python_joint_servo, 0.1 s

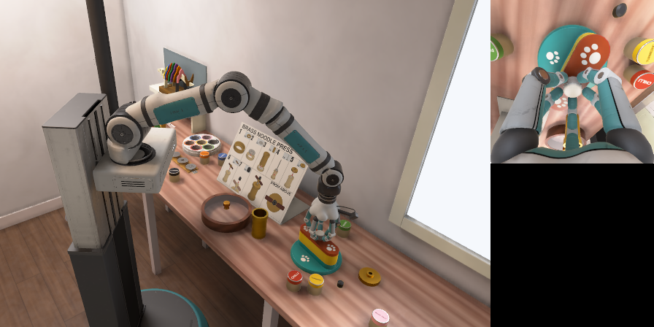R joints 5 61 72 0 47 166, 709 -54 113, 0 0 -100, -99 -16 0, 36, tips 0 -25 147, 25 -8 147, 16 21 147, -15 21 147, -24 -7 147. Torso joints 860. Base. Camera 427 -1064 1004, 0 85 -52, 100 2 4
arm.servo_j([0.085, 1.065, 1.259, 0.001, 0.815, 2.896])
arm.gripper.move(0.036)
arm.move_thumb(0.000, -0.025, 0.147)
arm.move_index(0.025, -0.008, 0.147)
arm.move_middle(0.016, 0.021, 0.147)
arm.move_ring(-0.015, 0.021, 0.147)
arm.move_little(-0.024, -0.007, 0.147)
torso.move(0.860)
base.move(0.000, 0.000, 0.000)

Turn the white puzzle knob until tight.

arm.gripper.move(0.039)
arm.move_thumb(0.000, -0.027, 0.147)
arm.move_middle(0.016, 0.022, 0.147)
arm.move_ring(-0.015, 0.023, 0.147)
arm.move_little(-0.026, -0.008, 0.147)
